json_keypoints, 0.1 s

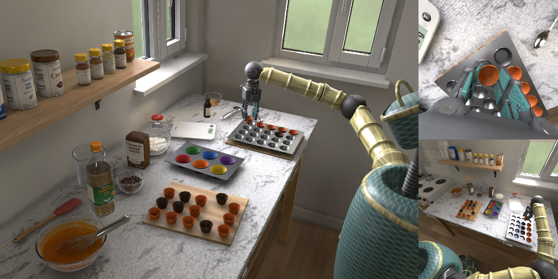R 838 -471 98, 0 1 -100, -64 -77 -1, 38. Base. Camera 18 1096 913, 49 -73 -48, -82 -57 4
{"arm": {"points": [838.1, -472.7, 217.7, 856.7, -448.9, 98.0, 819.7, -493.6, 97.4]}, "base": [0.0, 0.0, 0.000]}

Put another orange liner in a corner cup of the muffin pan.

{"arm": {"points": [847.9, -509.6, 209.1, 866.6, -487.6, 89.2, 830.3, -531.4, 89.0]}, "base": [0.1, 0.0, 0.000]}
